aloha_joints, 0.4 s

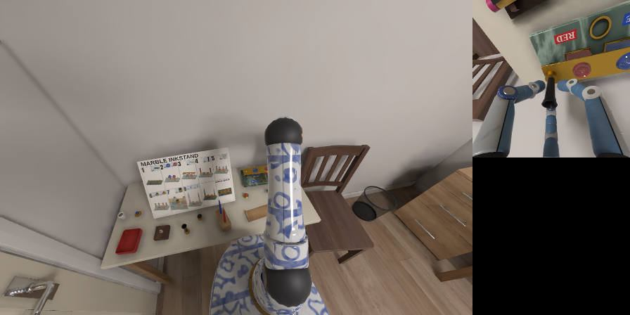R joints 11 44 -20 90 23 34 -82, 587 -253 923, 23 -13 -96, 75 66 9, 24, tips 0 -20 146, 18 10 147, -17 10 147. Torso joints 572. Base. Camera 19 132 1599, 69 -16 -70, -23 -97 0
[0.194, 0.768, -0.356, 1.573, 0.400, 0.590, -1.435, 0.17, 0.000, -0.020, 0.146, 0.018, 0.010, 0.147, -0.017, 0.010, 0.147, 0.572, 0.000, 0.000, 0.000]

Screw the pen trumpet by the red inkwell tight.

[0.254, 0.756, -0.272, 1.573, 0.307, 0.578, -1.688, 0.17, 0.000, -0.020, 0.146, 0.018, 0.010, 0.146, -0.017, 0.010, 0.147, 0.572, 0.000, 0.000, 0.000]
